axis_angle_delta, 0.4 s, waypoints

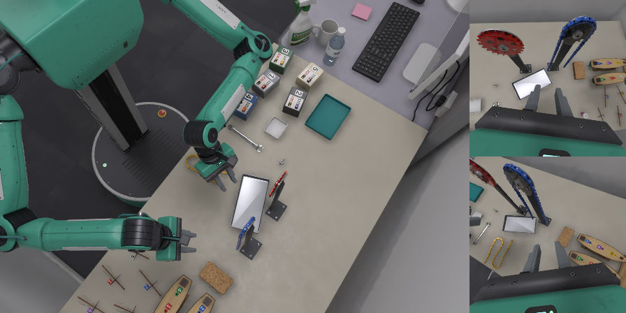R 677 -204 318, 37 36 -85, 69 -72 -1, 30. L 632 -6 317, 51 -6 -86, -12 -99 -1, 30. Camera 863 -232 1422, -23 26 -94, 73 68 0

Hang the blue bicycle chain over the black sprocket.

right position: -0.1 -0.1 0.0; rotation: -0.37 0.88 -0.29 0.5
left position: -0.1 0.1 0.1; rotation: 0.29 0.90 -0.34 0.4
